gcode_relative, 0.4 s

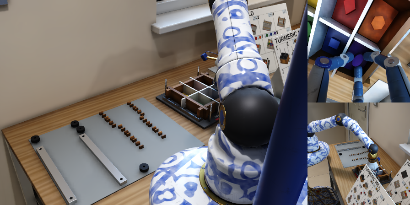R 389 -484 55, 3 4 -100, -14 -99 -5, 24, tips 0 -20 146, 18 9 146, -18 9 145. Base. Camera -131 470 662, 57 -62 -54, -73 -68 1

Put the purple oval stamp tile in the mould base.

G91 G1 X0.3 Y-0.2 Z2.7 A0.0 B0.0 C0.0 S32.6
M100 (thumb) 0.0 -1.3 0.3
M100 (middle) -2.4 1.3 0.5
